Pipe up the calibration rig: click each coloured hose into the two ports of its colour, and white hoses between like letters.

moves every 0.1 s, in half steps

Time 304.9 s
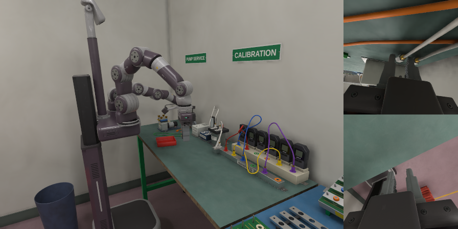C514 R507585465501600500512500401023e458490498 L535631637537574444583500555023e460557640

L501504498
L498502499
L498500499
hold
hold
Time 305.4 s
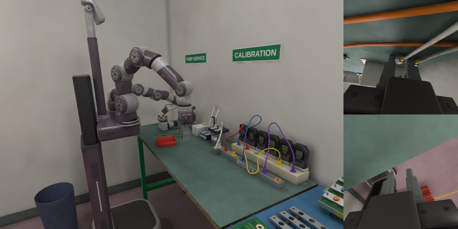C514 R507585465501600500512500401023e458490498 L536631637537574444583500555023e460558639

L498498499500500500477
hold
hold
hold
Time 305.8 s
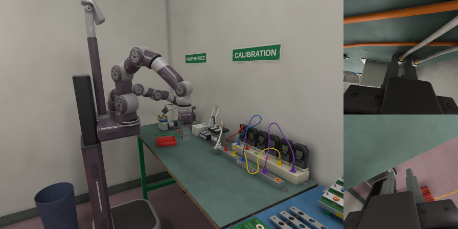C514 R507585465501600500512500401023e458490498 L536631637537574444583500555014e460558639

L496482499498498499500
L492452498496496499500
L489418496494492500500
L485388495489486503500
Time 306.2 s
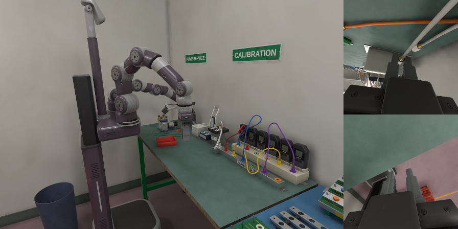C514 R507585465501600500512500401023e458490498 L535619636540572443580502559013e459547639

L481370494484482505500
L477368493480478508500
L478372491478474510500
L477374493475472511500
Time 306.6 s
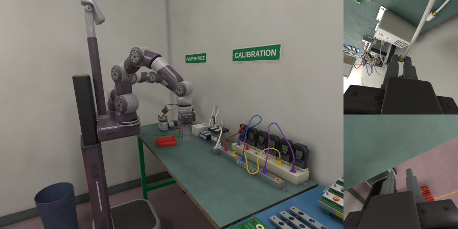C514 R507585465501600500512500401023e458490498 L531592635548566442567515572013e452523637

L475374492471470512500
L478376491468468513500
L480376491466466514500
L480380489464466513500
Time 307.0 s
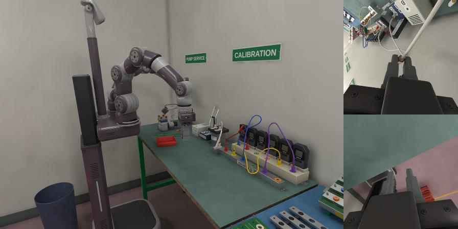C514 R507585465501600500512500401023e458490498 L527566633557557441545538581013e442505634

L480382489462466513500
L482384490460466512500
L484386491458468513500
L484388491458468513500
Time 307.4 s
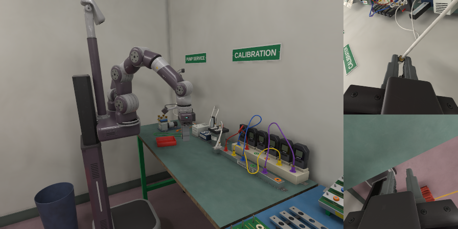C514 R507585465501600500512500401023e458490498 L524541631567546442519565573013e432492629

L485390489456470511500
L483394486456472511500
L485394482454472512500
L489392475451472514500
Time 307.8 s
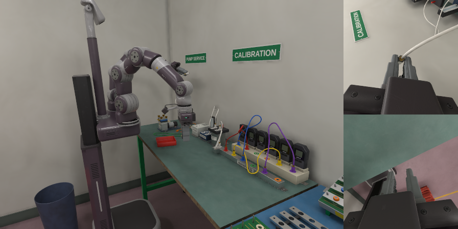C514 R507585465501600500512500401023e458490498 L521518627577533445498587549013e422483623

L492396466449474513500
L494404454449478513500
L498418441449484513500
L506430424451488515500
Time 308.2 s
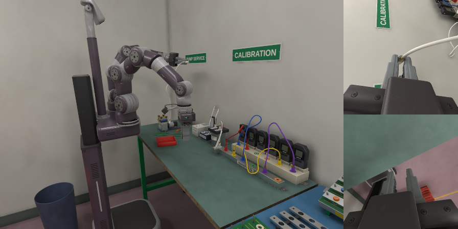C514 R507585465501600500512500401023e458490498 L521499616582522447482598512013e414477615

L515448408455492517500
L521466391459496516500
L524484382463500517500
L522492381470502515500
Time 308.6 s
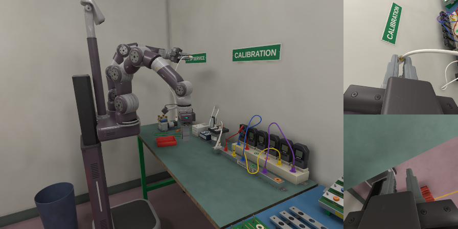C514 R507585465501600500512500401023e458490498 L527492592581516444470594483013e412475608

L523498377477504513500
L525502373481506513500
L523506373484506511500
L521508372486506510500
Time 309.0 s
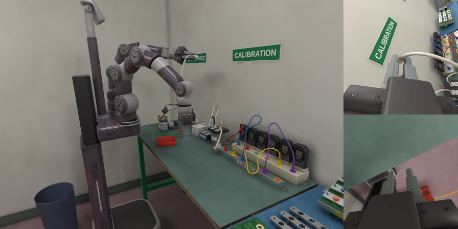C514 R507585465501600500512500401023e458490498 L533493564578516440460587472013e417476602

L520512374491506508500
L520518380493506508500
L518530386492506510500
L519548390491504514500
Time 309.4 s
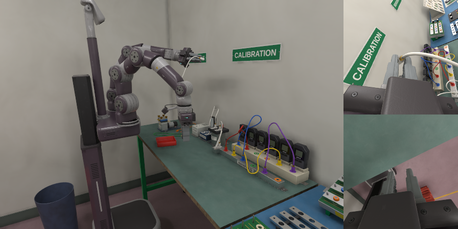C514 R507585465501600500512500401023e458490498 L537498538574518436452582468013e426479594

L519570403492500518500
L516594425491494522500
L510612457491490527500
L504626489491488529500
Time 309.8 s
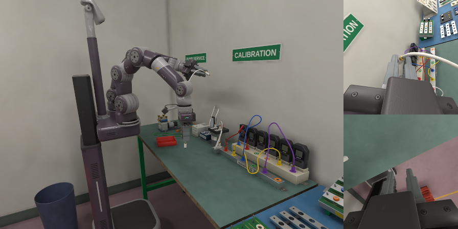C514 R507585465501600500512500401023e458490498 L541519524574527438441570460013e434486586

L501626517491484529500
L497626535492480531500
L496618549490476530500
Re501498498 L496610564490472530500e506534508
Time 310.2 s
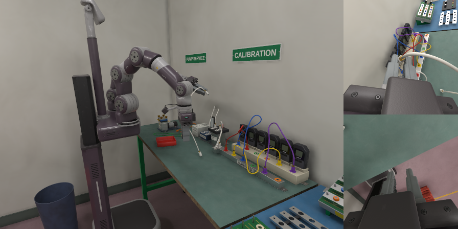C514 R507585465501600500512500401023e458490498 L541546533576539448435552445013e437493585

L495600578488468530500
L496586589487466527500
L495576599487464527500
L493566605487462525500
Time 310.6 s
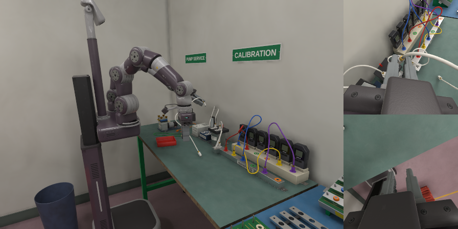C514 R507585465501600500512500401023e458490498 L540565552578551463443532424013e438498589

L493558611486460523500
L495550612485458520500
L495550612485458520500
L496550610485458520500
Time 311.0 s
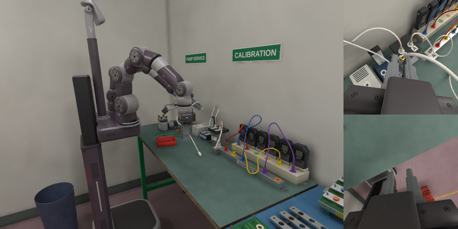C514 R507585465501600500512500401023e458490498 L539577576578560481465515407013e438500595

L497556611486456518500
L501558608486454517500
L504566596486456517500
L507584587489458515500
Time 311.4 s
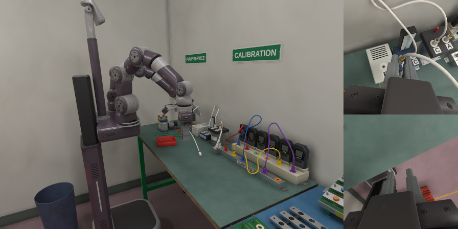C514 R507585465501600500512500401023e458490498 L540592598572569499497502400013e440509600

L507582568494470511500
L505566544498484508500
L503542522
L501514509500498500500
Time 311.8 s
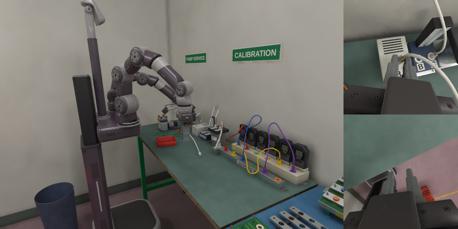C514 R507585465501600500512500401023e458490498 L541605606568573505508500400013e443523602

hold
hold
L496498499
hold
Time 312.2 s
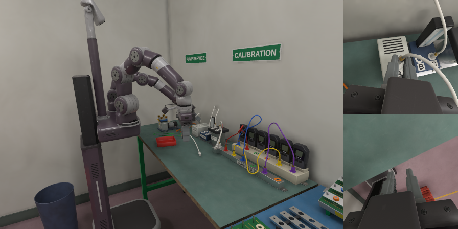C514 R507585465501600500512500401023e458490498 L541604606569573505508500400013e443524602

hold
hold
hold
hold
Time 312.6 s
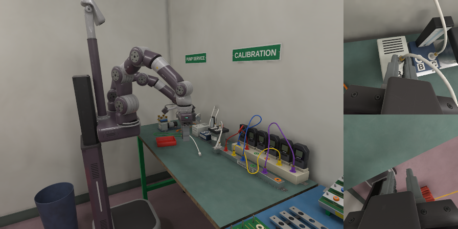C514 R507585465501600500512500401023e458490498 L541604605569573505508500400013e443524602

hold
L497500501
L497506503495500496500
L494512504487500494500
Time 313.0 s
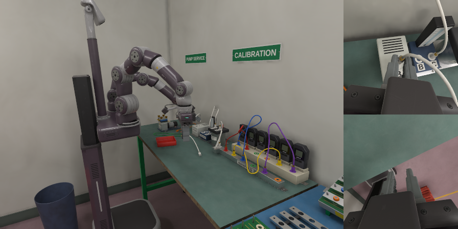C514 R507585465501600500512500401023e458490498 L541606606570572503508497400013e443524602

L494514506486500491500
L494514504486500491500
L495512503491500495500
L496510501
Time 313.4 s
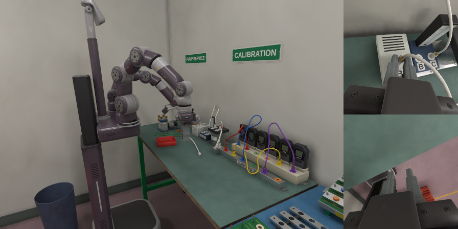C514 R507585465501600500512500401023e458490498 L540609606573568498508488401013e448520605

L496506501
hold
hold
hold
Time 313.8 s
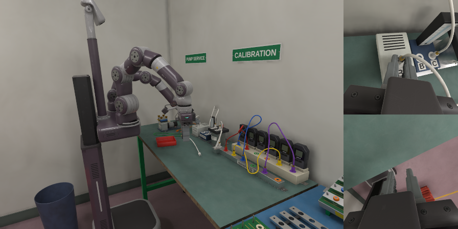C514 R507585465501600500512500401023e458490498 L540610606573569498508488401013e448521605

hold
L498500499
L498502499
L497506501
L497510501
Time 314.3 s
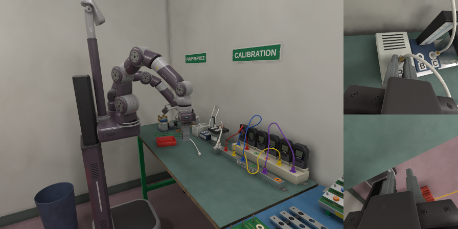C514 R507585465501600500512500401023e458490498 L540611606573568498508488401013e448522605

L496514501499500502500
L493520502500500506500
L491528501
L491530501499500508500
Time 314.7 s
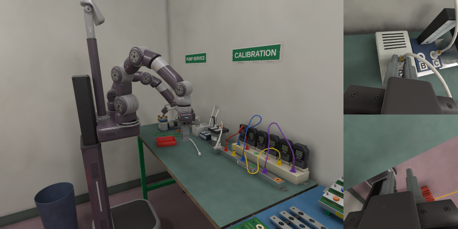C514 R506585465501600500512500401023e458490498 L540612606573569498508488401013e449523605

L491536503
L491536503499498508500
hold
hold
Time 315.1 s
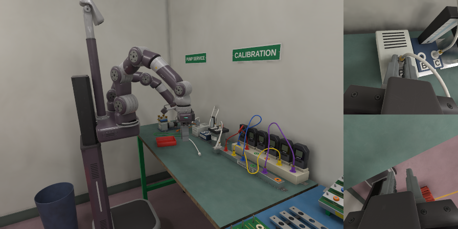C514 R506585465501600500512500401023e458490498 L540613606573568498508488401013e449524605

L493524502499500508500
L496514501501500504500
L496504501499500502500
L498496499500500500500
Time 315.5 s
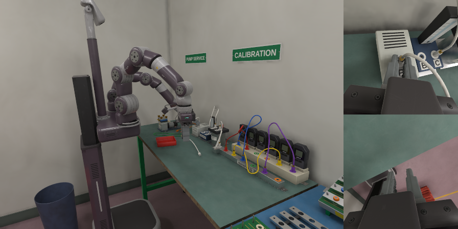C514 R507585465501600500512500401023e458490498 L540613606573568498508488401013e448524605

hold
hold
L500496500499500497510
hold
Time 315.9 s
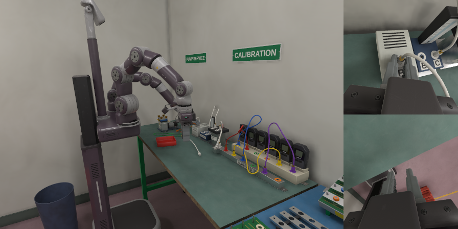C514 R507585465501600500512500401023e458490498 L540613606573568498508488401023e448524605

hold
L496498501
L493494502
L479474499506502496500
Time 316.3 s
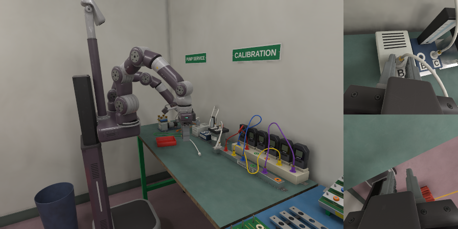C514 R507585465501600500512500401023e458490498 L539612606574568498508489401023e448523605

L462452494513504492500
L450424492519512481500
Re500498500 L447406495526522473500e429444500
Re500500500 L454410504533536471500e448438510
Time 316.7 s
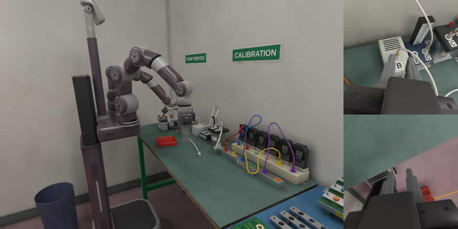C514 R506585465501600500512500401023e458490498 L529595605583555498495505400023e433515603

L463426509538546475500
L468446508540550480500
L469456511544552483500
L471464512545554483500
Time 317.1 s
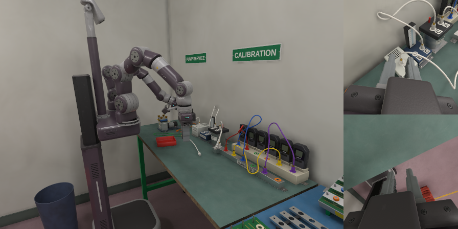C514 R507585465501600500512500401023e458490498 L523583607587546481462537415023e426507608

L470470513545554483500
L472474514545552483500
L474476515546554481500
L474480515544552481500
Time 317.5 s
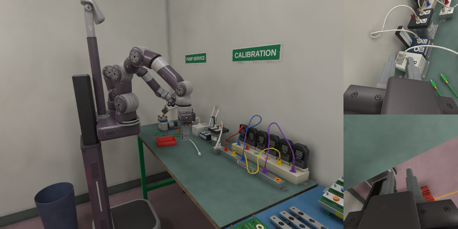C514 R507585465501600500512500401023e458490498 L517578610582544463442567452023e424503614

R499500504500498500500 L474482515545554479500
R503508524496490505500 L474486515543554478500
R508516547494478513500 L475490517543554478500
R512524567489462522500 L477490518542554476500
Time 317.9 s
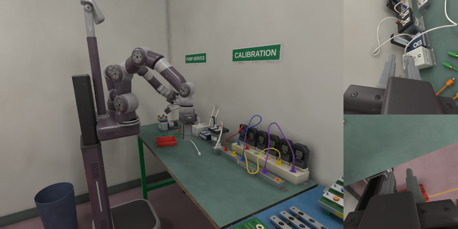C514 R508588472494600496524498403023e460490500 L512575613571546446446584500023e425503619

R515530576486450525500 L479494514540554475500
R517530577483444526500 L479496514538554475500
R515528570482444523500 L479498514536554474500
R516528566481442521500 L479498514535556471500
